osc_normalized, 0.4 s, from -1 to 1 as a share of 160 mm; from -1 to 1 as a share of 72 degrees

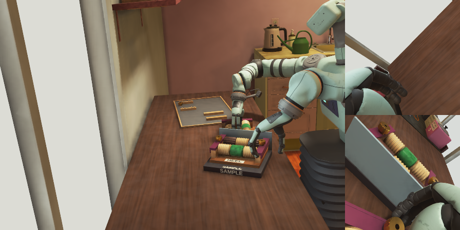R 445 -76 74, -1 0 -100, 41 91 -1, 19, tips 13 23 104, 21 55 106, 5 55 105. L 424 470 211, 0 0 -100, -100 -9 0, 52, tips 13 -7 105, 18 -72 105, 3 -71 105. Base. Camera 592 1373 625, 8 -95 -31, -99 -6 -8

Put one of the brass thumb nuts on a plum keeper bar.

[-0.004, 0.004, -0.006, -0.005, 0.006, -0.688, 0.89, -0.002, -0.056, 0.013, 0.003, 0.037, 0.007, 0.000, 0.031, 0.007, -0.002, 0.001, 0.001, 0.000, 0.000, 0.000, -0.29, 0.000, 0.000, 0.000, 0.000, 0.000, 0.000, 0.000, 0.000, 0.000, 0.000, 0.000, 0.000]
